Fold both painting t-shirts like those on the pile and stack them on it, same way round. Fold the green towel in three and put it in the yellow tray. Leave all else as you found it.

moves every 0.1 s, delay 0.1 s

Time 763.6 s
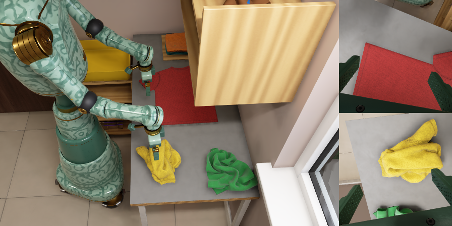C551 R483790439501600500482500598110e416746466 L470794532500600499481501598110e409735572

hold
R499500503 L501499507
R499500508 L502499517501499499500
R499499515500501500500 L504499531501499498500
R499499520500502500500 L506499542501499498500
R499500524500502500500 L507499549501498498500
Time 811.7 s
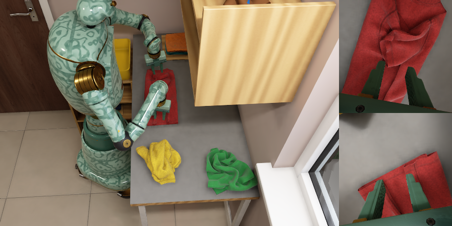C551 R486829509500600500402500520034e446803457 L483817581510600501597491521034e461781648

hold
hold
R499499501500497500503 L505501500500504500503e499504496
R499498503500493499500 L511501499501508501500e499506493
R498498506499489499500 L518502497501513501500e502506490
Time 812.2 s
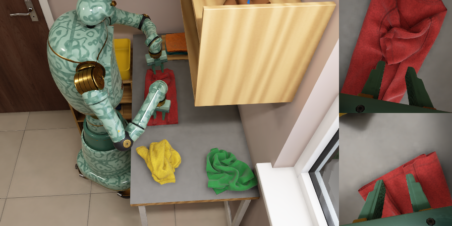C551 R486829509500600500402500519037e446803456 L484816580509600500598492520035e461781648

R498498507499486498500 L522502495501516501500e504506487
R498498508500484498500 L524502494500518502500
R498498508500484499500 L523501493500518501500e507502487
R498498509500485499500 L522502492501518501500e510498488
R498498509500485498500 L521502492501518501500e510499486
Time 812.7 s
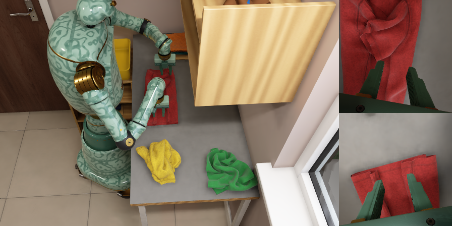C551 R485828513503600499400503494037e449802457 L496817578505600499599495491037e463784641

R498497509500485498500 L520502491500519501500
R498498509499484498500 L519502490500519501500
R498498510499484499500 L517502490501518501500
R498498510500485499500 L516502489501518501500
R499498509500485498500 L514502488500518501500
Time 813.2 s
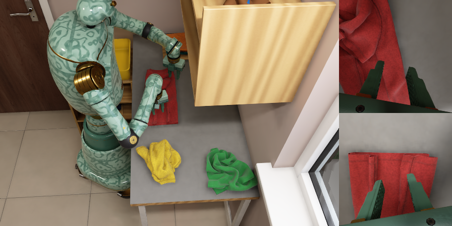C551 R484827518506600499406505465037e453801459 L506819572502600499591498458037e468784632

R499498509500485498500 L512502488500518501500e507496486
R499498510499484499500e509495503 L510502488501518500500
R499499510498484499500e511494503 L509502488501518500500
R500499510498485498500e510495505 L508502487500518500500
R500498511498485498500e510496506 L508502485500518500500
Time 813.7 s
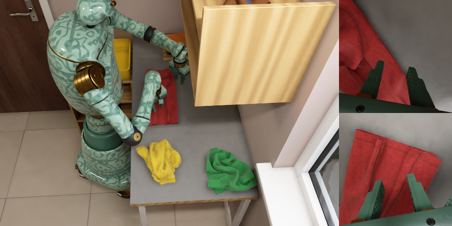C551 R484826524509600499421507439037e457799461 L513820566499600500571501430037e472783622

R499498511498484499500e510496506 L507502484500518500500
R500498510498484499500e510495506 L508502483499518499500
R500499511498485499500 L507503482499518499500
R500499512498485499500 L506503481500518499500
R500498512498484498500 L506503480500518500500
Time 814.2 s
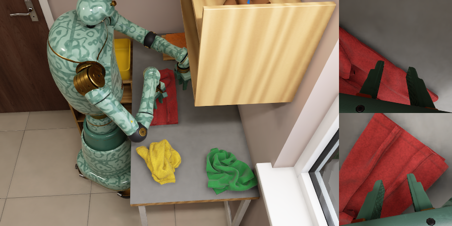C551 R484826529512599498442505419037e462796464 L517822557499600500543500410037e472784611

R500499511498484498500 L506502479500518500500
R500499512498484499500 L505502478500518499500
R500499513498485499500 L505502477499518499500
R501498513497485499500 L504503477499518500500
R501499512497485499500e505498511 L503503477500518500500
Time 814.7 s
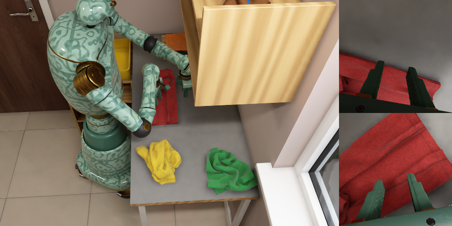C551 R485825536515599498468503405037e467794469 L520824546499600500511500401037e474782599

R501499510498487499500e502500509 L502502481500515499500
R499499507499491499500e501501506 L501501486500510499500
R500499504500495499500e502500502 L500500493500505499500
hold
L500500500
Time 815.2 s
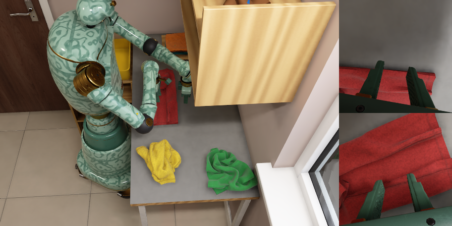C551 R485825541517598497488500401037e469793474 L521825537500600501487501401037e474779591

hold
hold
B498496502
B495488507
B491480512
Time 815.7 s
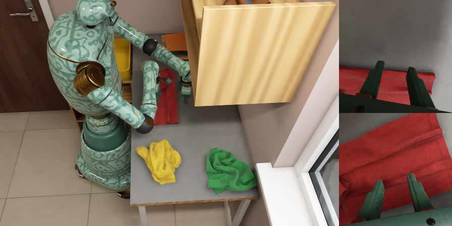C551 R485825540517598498488500401037e469793473 L521825537500600500488500401037e474779591

L499499498500500500500 B487472517
B484467520
B482462523
B481459524
B481458525
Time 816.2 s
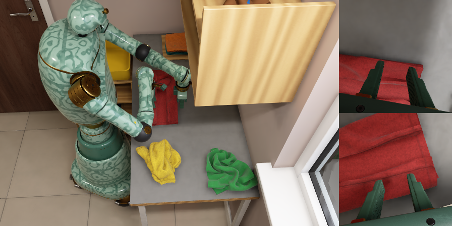C551 R478825529518598499495500400037e468793462 L514825528500600500495500400037e465779580

B482459525
B483462523
B485467519
B487473516
B491481511
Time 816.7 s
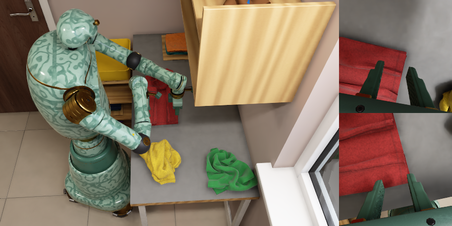C551 R472825514518598501503500400037e467793447 L508825516500600500503500400037e454779564

B495490506
hold
hold
hold
hold
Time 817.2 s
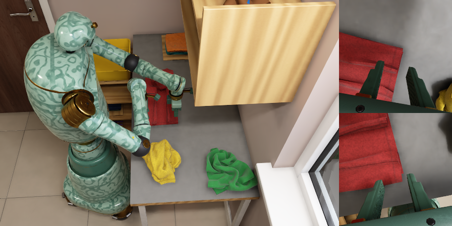C551 R471825512517598501505500400037e467793443 L507825515500600500505500400037e451779560

R500503500501500500500 L499503500501500500500
R500507501e490510498 L499507501
R499511500502500500500e483515497 L498511500502500500500
R499513501503500500500e480516495 L498513500503500500500
R500515501503500500500e477517496 L498514500503500500500
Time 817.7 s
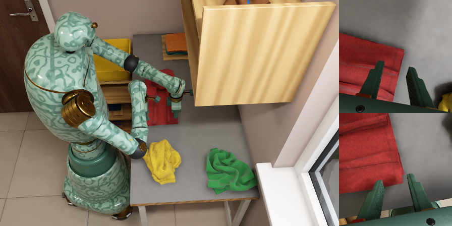C551 R471829512517598503505502400037e463797442 L506829515500600503505503400037e451780559

R500515501503499500500e475518497 L498515500503500500500
R500515501503499500500e476516497 L499515500503500500500
R500515501503500500500e475515498 L499515500
R499515501503500500500e473515500 L499515501502500500500
R499515500e473514501 L499515501
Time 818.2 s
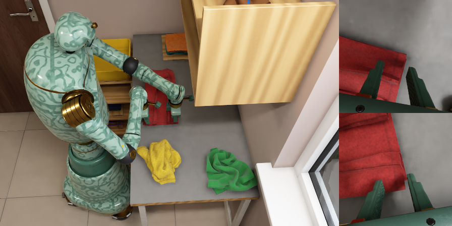C551 R471837513516598509506508400037e450806441 L506837515499600507505507400037e450781556

R499515500e475511503 L500515500
R500514500e480508502 L500515500
R500511500e488505501 L500511500
R499508500500500499497 L499508500
R499504500500500500509 L500504500
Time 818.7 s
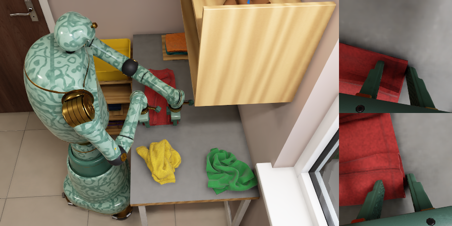C551 R471844513517598509506509401037e439811442 L506844515499600508505508400037e449781554

hold
hold
hold
hold
R500501500501500500497 L500500501500500500497
hold
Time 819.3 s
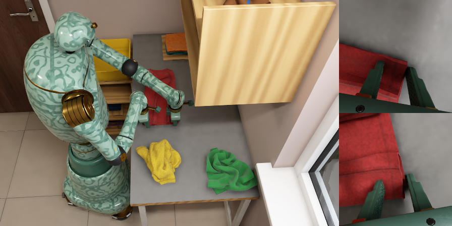C551 R471845513517598509506508401036e438811442 L506845515500600508505508400035e449782554

R500501501500500500497 L500500500500500500497
hold
R500501501500500500497 L500500499500500500497
R500501500
R500501500501500500497 L499500500500500500497
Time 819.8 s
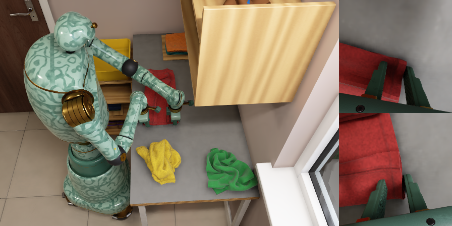C551 R471845513517598509506508401029e438811442 L506845515499600509505509401028e449781554

hold
R500501499500500500497 L500501500500500500497
hold
R500501500500500500497 L500500499500500500497
hold
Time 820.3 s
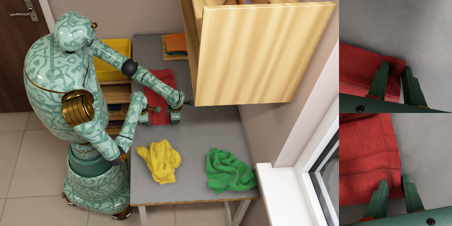C551 R471845513517598510506509401021e438811442 L506845515499600509505509401020e449781554

R500501499500500500497 L500500500500500500497
hold
R500501499499500500497 L500501500499500500497
hold
R500501499499500500497 L500501500500500500497
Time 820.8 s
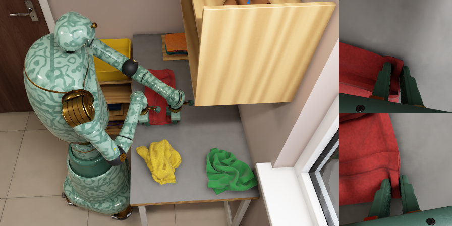C551 R471845513517598510506509401016e438811442 L506845515499600509505509401016e449781554

hold
R501501499500500500497 L500501500500500500497
hold
R500501499500500500497
L500501499500500500497
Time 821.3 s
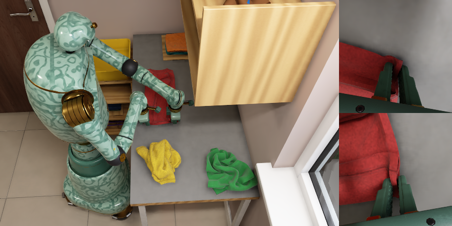C551 R471845513517598510506510401008e438811442 L506845515499600509505509401012e449781554

R500501499499501500497
hold
hold
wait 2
R500496500500500500490 L500496499499500500495
R500490501 L500490500499500500495
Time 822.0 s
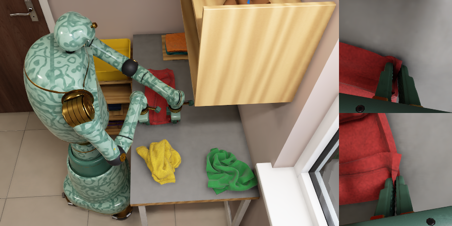C551 R471845513517598510505509401005e438811442 L506845515499600509505510401010e449781553

R500483502 L500483501
R500478503 L500477502
R500476505498500500500 L500474504499500500500
R500476506496500500500 L500475505497500500490
R499476507495500500500 L499476507496500500500
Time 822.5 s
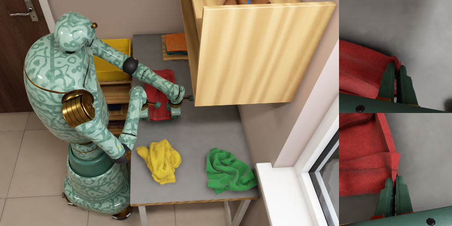C551 R471835514517598509505508400004e446808444 L506835516500600508505508400005e450781557

R499475508495500500500 L499476508495500500500
R499476509496500500500 L499477509496500500500
R500477511497501500500 L499478510497500500500
R499478512 L499478512
R499479514 L499478514
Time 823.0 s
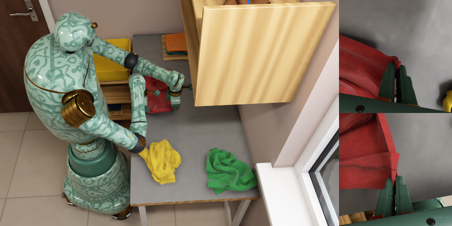C551 R471823519518598502505501400004e462797452 L506823521501600500505500400005e450781565

R499480516 L499480515
R499481517 L498482517
R498482519 L498483519e504488522
R498485520 L499485520e504485525
R499489517 L499489517
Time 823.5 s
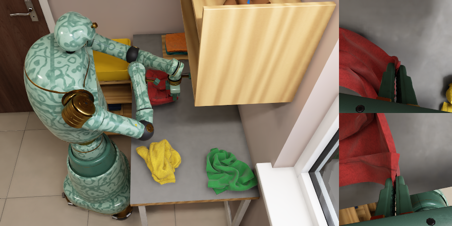C551 R470812528518598501505500400004e471787462 L505812529501600500505500400005e452777575

R499493512 L499493513
R499496506 L499496507
hold
hold
hold
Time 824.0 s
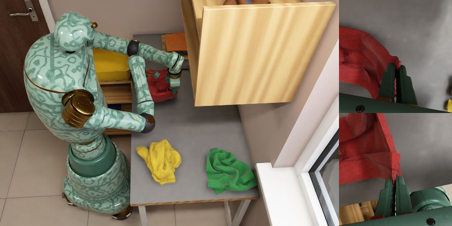C551 R470809533518598501505500400004e472784467 L505809535500600500505500400005e453774581

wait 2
B501503500
B503514500
B505529500
B507539500
R499500504 B508541501
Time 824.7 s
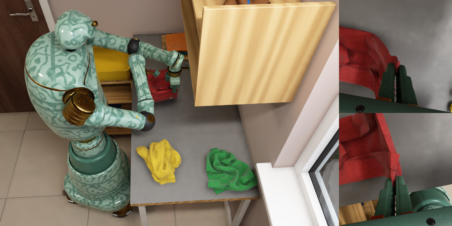C551 R470809539517598502505501400004e471784474 L505809541500600501505501400005e452774587

R500500500499500500500 B506535501
B504521500
hold
hold
B500501500
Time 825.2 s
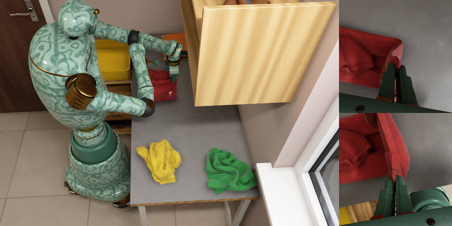C551 R469809555518598500505499400004e471783489 L504809557500600500505500400005e452774602

B500503500
B501504500
B501504500
B501505500
B501506500
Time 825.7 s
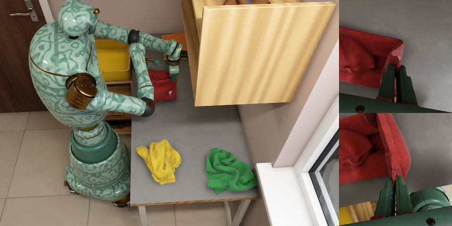C551 R469809556518598501505500400004e471783490 L504809558500600500505500400005e452774603

B501507500
B501508500
B502508500
B502508500
B502509500
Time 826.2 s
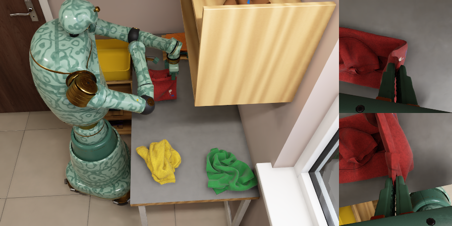C551 R469809560518598501505500400004e471783494 L504809562500600500505500400005e451774607

B502510500
B502511500
B502511500
B502511500
B502510500
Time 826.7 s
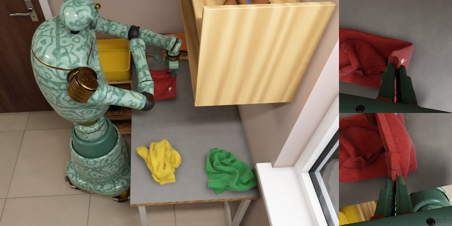C551 R469809565518598501505500400004e471783499 L504809567500600500505500400005e451774613

B502510500
B502511500
B502511500
B502510500
B501510500
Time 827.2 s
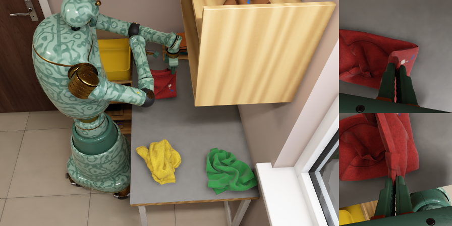C551 R469809571518598501505500400004e470783505 L504809573500600500505500400005e451774619

B501510500
B502509500
B502508500
B502508500
B501508500
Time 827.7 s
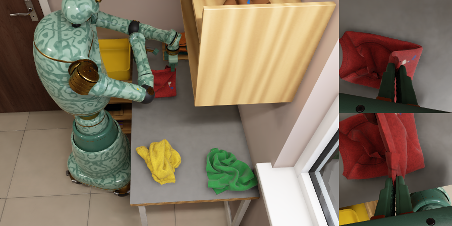C551 R468809576518598501505500400004e470783510 L503809578500600500505500400005e451774624

B501507500
B501506500
B501505500
B501504500
B501503501
